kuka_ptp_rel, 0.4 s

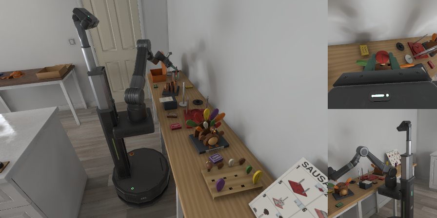R joints -67 56 60 -53 89 89, 491 473 215, 64 -54 -55, -32 -84 44, 37. Torso joints 455. Base. Camera 107 -1051 744, 13 84 -53, 98 -19 -5

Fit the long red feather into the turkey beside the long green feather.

PTP_REL {A1 0.07, A2 0.88, A3 -1.06, A4 0.13, A5 0.02, A6 -0.47}
GRIP(0.0)
